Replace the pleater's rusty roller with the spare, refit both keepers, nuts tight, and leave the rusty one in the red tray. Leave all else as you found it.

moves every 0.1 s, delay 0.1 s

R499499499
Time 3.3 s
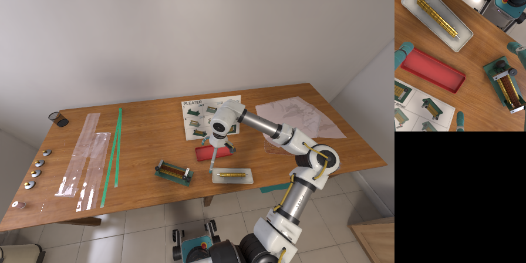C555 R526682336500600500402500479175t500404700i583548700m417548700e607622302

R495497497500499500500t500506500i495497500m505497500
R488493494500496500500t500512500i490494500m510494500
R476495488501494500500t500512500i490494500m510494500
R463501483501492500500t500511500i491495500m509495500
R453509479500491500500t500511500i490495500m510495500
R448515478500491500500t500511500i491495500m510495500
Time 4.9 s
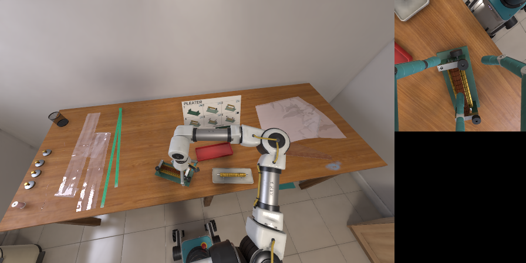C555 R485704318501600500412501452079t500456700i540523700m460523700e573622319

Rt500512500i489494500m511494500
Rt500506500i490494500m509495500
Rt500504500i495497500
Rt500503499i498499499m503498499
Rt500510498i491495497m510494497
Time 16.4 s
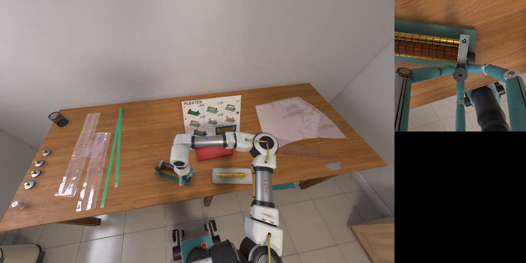C555 R484718317500600500581500442019t500484698i514510698m487508698e572638324

R499498499500427500500
R499498499500427500500
R499498499500427500500t500519493i474480487m526484488
R499498499500427500500t500521492i472479486m528483486e503508501
R498498499500427501500t500523492i471478485m530482485
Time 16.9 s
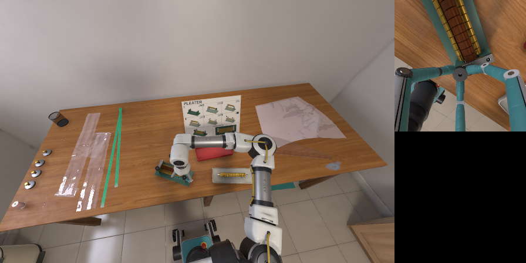C555 R484718317500600499591500540019t500484698i513510698m487508698e572642325

R498498499500427501500
R498498499500428500500
R498498499500428500500e501507501
R498498498500427500500
R499498498500427500500
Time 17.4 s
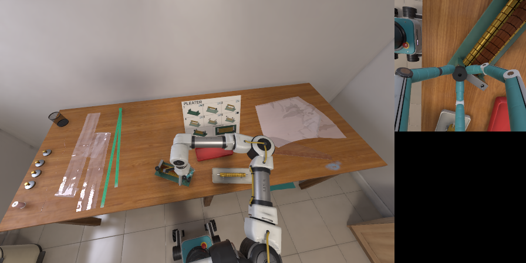C555 R483718317500600499501501600019t500483698i513509698m486507698e571646325

R499498498500427500500t500524491i473478485m531484485
R499498498500431500500e502504500
R499498498500450500500
hold
Rt500521492i475479487m527485487
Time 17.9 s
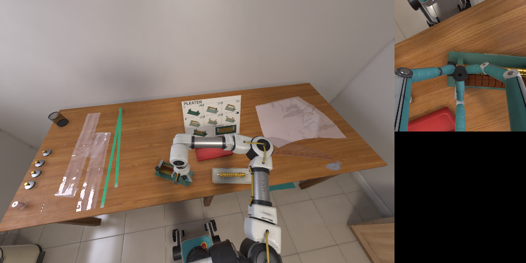C555 R483718317500600500422500562019t500483698i513509698m487508698e571647325

Rt500524491i472477485m530483485
hold
hold
R499498498500501500500t500512496i485488494m516491494
R499498498500503500500t500499500i500500501m500500501
R499498499500509500500i501500500m499500500
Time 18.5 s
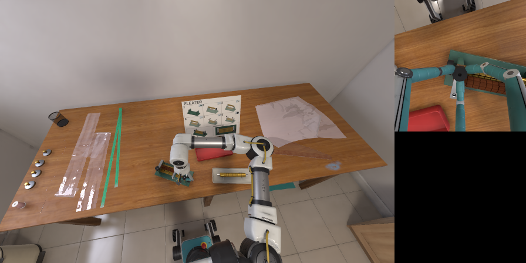C555 R483718317500600500419501559019t500483698i514509698m487508698e571647325

R499498499500517500500t500499500i501501500m499501500
R499499499500535500500t500499500i501501499m499501499
R500499499500552500500t500498500i502501500m499501500
R500499499500565500500t500497500m498500500
R500499499500570500500i502501500m498500500e503495499
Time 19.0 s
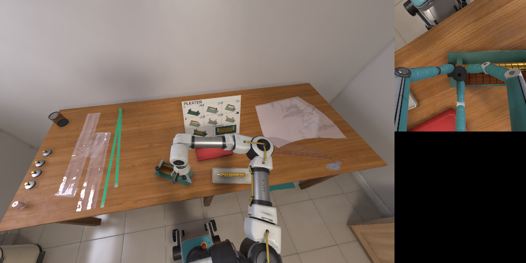C555 R483717317500600499443500582026t500480698i516510699m484510699e571647326

R499499499500572500500i503501500m497501500
R499499499500572500500t500499501i503501500
R499499499500573500500t500499501i503501500m498501500e502492498
R500499498500573500500t500499501
R500499498500573500500t500499500m499501500
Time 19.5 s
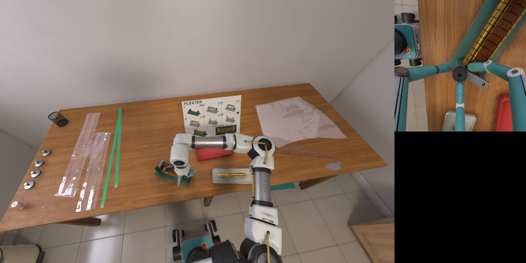C555 R484717317500600499540501592033t500477699i520512699m480511699e572644325

R499499498500572500500t500499500
R499499499500572500500e501494499
R499499499500572500500
R499499499500573500500e501491498
R499499499500573500500
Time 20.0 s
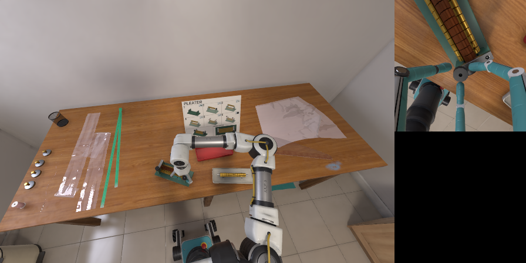C555 R484717317499600500599501512035t500476699i521512699m479512699e572641324

R499499499500573500500
R499499499500572500500e501491498
R499499499500572500500
R500499499500572500500
R500499498500573500500e501489497
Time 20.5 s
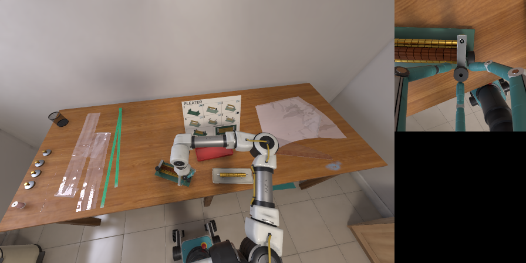C555 R483717317499600500560501420035t500476699i521512699m479512699e572637323

R499499499500573500500
R499498499500573500500
R499499499499573500500
R499499499500572500500e500489497
R499499499500569500500
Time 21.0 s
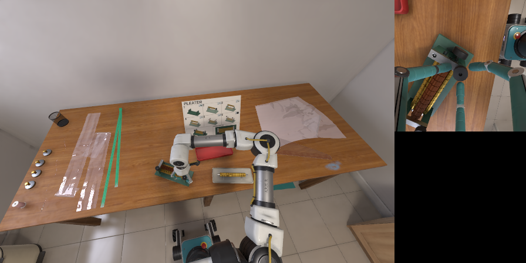C555 R484718318500600500461500408035t500476699i521512699m479512699e571633323

R499499498500549500500
R499499498500527500500
hold
hold
hold
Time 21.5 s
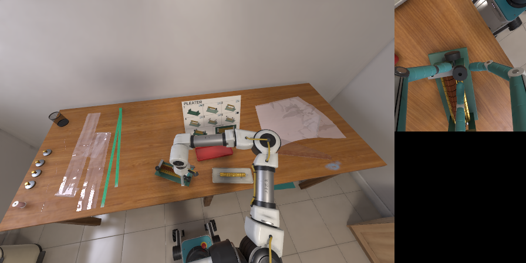C555 R483718318500600500414500449035t500476699i521512699m479512699e570629322

hold
R499499499500499500500t500505500i496498500m504498500
R499499499500496500500t500511500i491495500m509495500
R499499499500491500500m509495500
R500499499500483500500t500505498i494496498m506496498
R499499499500466500500t500514494i483489492m517490492
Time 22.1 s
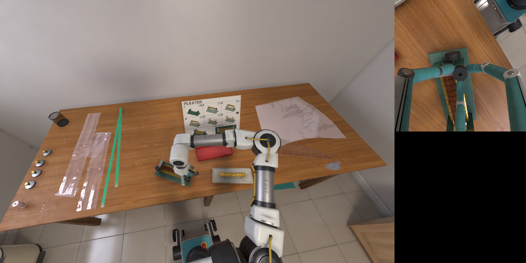C555 R483718318500600500419500442022t500482700i515509700m485509700e571630322

R499499499500448500500t500523489i471482485m530483485e503509502
R499499499500435500500t500524490i471481485m531484485
R499498499500430500500
R499498498501428500500t500515495i480485491m522490491
R499498498501428500500t500517494i478484489m524489489e503510502
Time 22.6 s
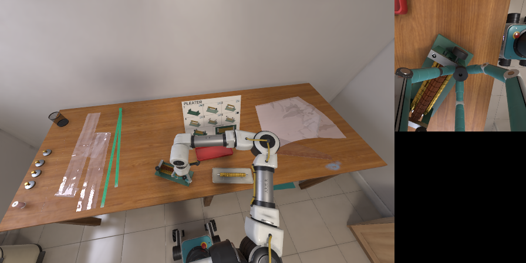C555 R484718317500600500491500400019t500484698i514509698m486507698e571634323

R499498498501427500500t500519493i474482487m528487488
R499498499500427500500t500514495i481486491m521491491
R499498499500427500500t500517494i477484489m524490490
R499498499500428500500t500520493i474482487m528488488e503511502
R499498499501428500500t500517494i476483488m525488489
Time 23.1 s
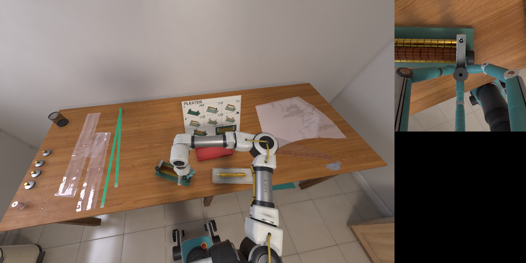C555 R483717317500600500581500442019t500484698i514509698m486508698e572638324

R499498499501428500500t500515495i479484490m523490491
R500498500501427500500e503509501
R499498500500427500500t500518494i475482488m526488489
R499498500500427500500t500520492i472480485m530486486
R499498500500427500500t500522492i471480485m532486485e503509501
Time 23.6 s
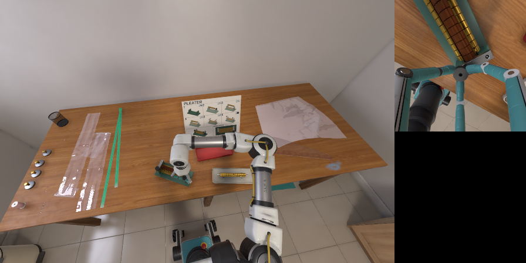C555 R484717317500600500595500531020t500484698i514509698m486508698e572641325

R499498500500427500500
R499498500500428500500
R498498500500428500500e502508501
R498498500500428500500
R498498499500427500500
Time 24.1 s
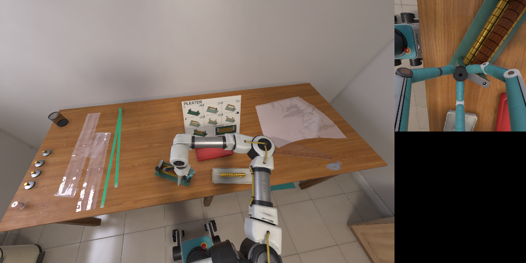C555 R484717317500600500512500599019t500484698i514509698m486508698e571645325

R498498499500427500500e502505500
R498498499500427500500
R498498499500431500500
R498498499500450500500
hold
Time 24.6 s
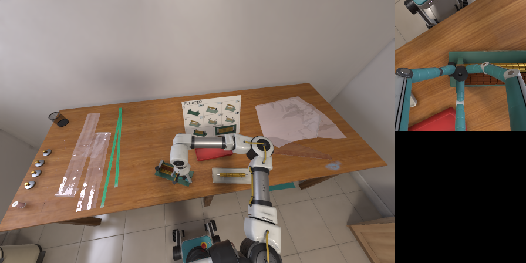C555 R484718317500600500424500565019t500484698i514509698m486508698e571648326

hold
Ri471479484m532488485
hold
hold
R498498498500502500500t500511497i484490494m516493494
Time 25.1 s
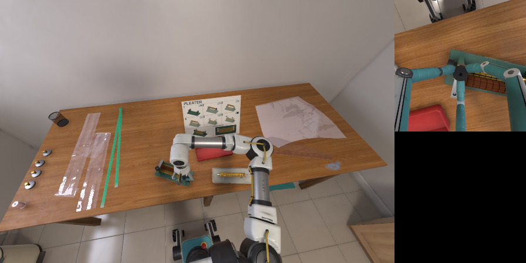C555 R484718317500600500419500558019t500484698i515508698m487508698e571648326

R498498498500504500500t500501500i499501500m499499500
R498498498500509500500t500499500i500501500m499500500
R498498498500517500500t500499500i501501500m498500500
R498498498500535500500t500499500i501501500m499501500
R499499499500552500500t500498500i502502500m498501500e503495499
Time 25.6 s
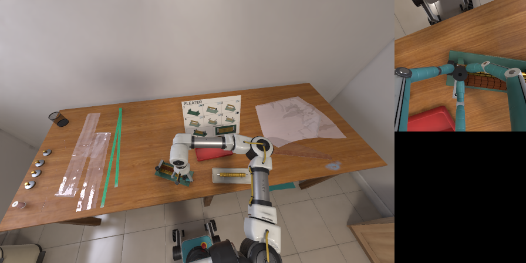C555 R483717317500600500431500572025t500481699i516509699m484510698e571648326

R499499499500565500500t500498499
R500499499500570500500t500499499
R500499498500572500500t500499500i502501500m498501500
R500499499500573500500t500499501m498501500e504493498
R499499499500573500500t500498502i502501501m497501501
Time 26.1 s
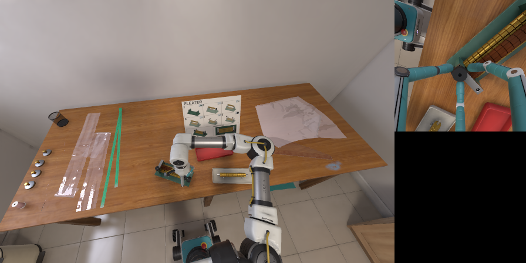C555 R483717317500600499520501598031t500478698i519511699m482511698e571645325

R499499499500573500500t500498501m498501501
R500500499500572500500
R500499499500572500500t500499500i501500500m499501500e503492498
R500499499500572500500t500499500
R499499498500573500500
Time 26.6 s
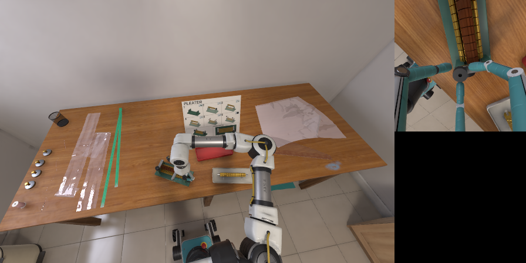C555 R484717318500600499591501542035t500476699i521512700m479512699e572643325

R499499498500573500500
R499499499500573500500e501491498
R499499499500572500500
R499499499500572500500
R499499498500572500500
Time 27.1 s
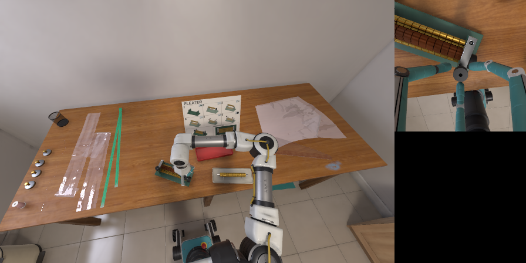C555 R484717317499600500582501443036t500476699i521512700m479512699e572639324

R499499499500573499500e500490498
R499499499500573499500
R499499499500573500500
R499499499500572500500e500488497
R500499498500568500500
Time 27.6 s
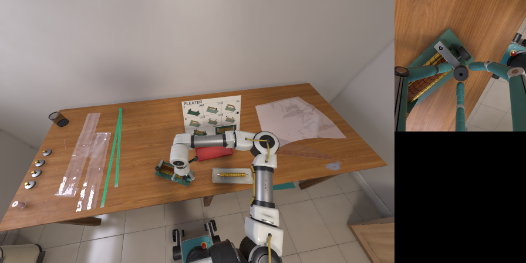C555 R483717317500600500482500402036t500476699i521512700m479512699e571633323

R499499498500549500500
R499499499500527500500
hold
R499499499500503500500
hold
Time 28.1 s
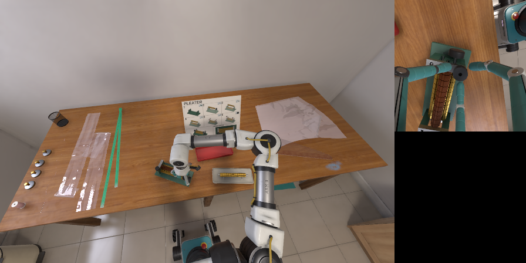C555 R484717317500600500442500418036t500476699i521512700m479512699e571631322

hold
hold
R500499499500498500500t500505500i495497500m504497500
R500499499500496500500t500511500i490495500m509495500
R500499499500491500500t500503500i498499500m501499500
R499499499500484500500t500507498i491495497m509495497
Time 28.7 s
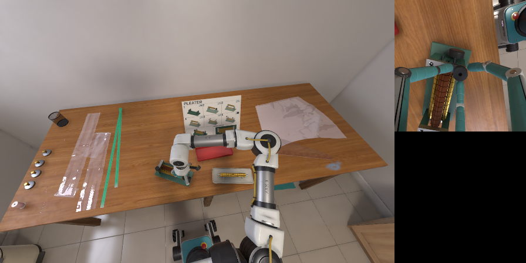C555 R484717317500600500443500418026t500481699i517509700m483510699e571631322

R499499499500466500500t500516493i479487490m520488491
R499498499500448500500t500526489i468481484m532482485
R499498499501435500500t500525490i468481484m532483485
R499498498501430500500i469480484e503511502
R499497498501428500500t500523491i469479484m532485485
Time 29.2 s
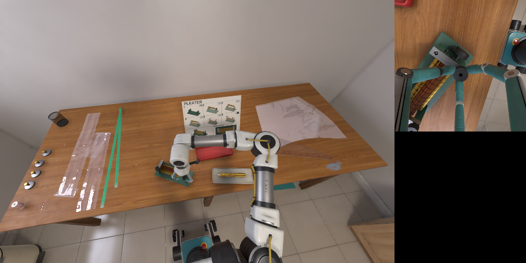C555 R484717317500600500502500400019t500485698i514510698m485507698e572635323

R499497498500428500500
R499497499500427500500i469479484m532486485e503508501
R500497499500427500500
R500497499501427500500
R499497499501428500500
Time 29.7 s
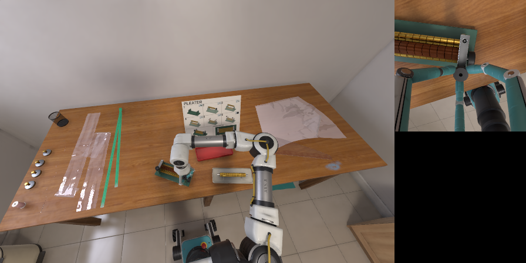C555 R483718317500600499581500442019t500485698i514510698m485507698e572638324

R499497499501428500500i469478484m533486485
R499497499500428500500
R499497500500427500500e503507501
R499497500500427500500
R499497500500427501500
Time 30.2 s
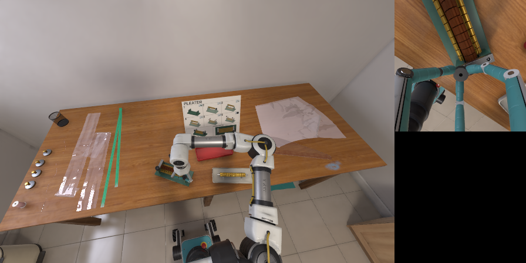C555 R484718317500600500592500540019t500485698i514509699m486507698e572643325

R499497500500427501500
R499496500500428500500i470477484m534487485
R498496500500428500500e501506501
R498496499500428500500e500505501
R498496499500427500500e501503500
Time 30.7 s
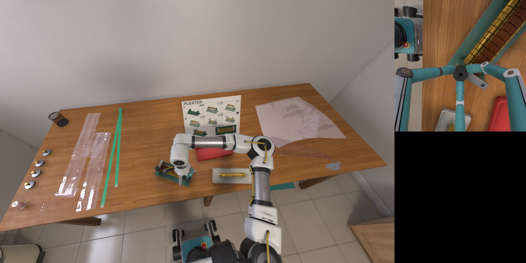C555 R484717317500600499512501599019t500484698i515508699m487508698e572646325

R498498499500427500500t500523492i467481484m530485486
R497499499500431500500t500522492i465483483m528483486
R497499498500450500500
hold
hold
